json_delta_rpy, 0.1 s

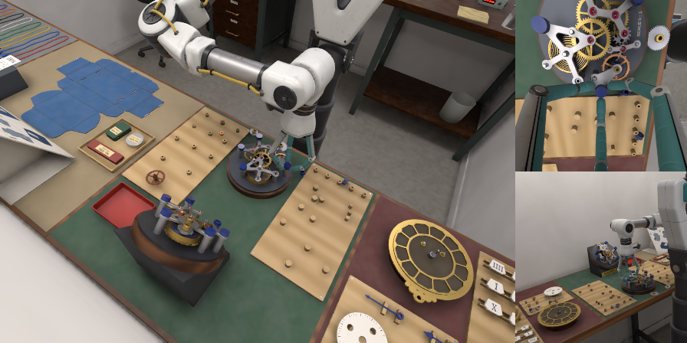R 331 42 938, 0 1 -100, -82 58 1, 24, tips 0 -19 199, 16 9 199, -16 9 199. Camera 827 175 1547, -56 -25 -79, -50 86 8

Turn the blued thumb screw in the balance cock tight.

{"arm": {"position": {"x": -0.1, "y": 0.0, "z": 0.6}, "rotation": {"roll": 0.0, "pitch": 0.0, "yaw": 6.6}}}
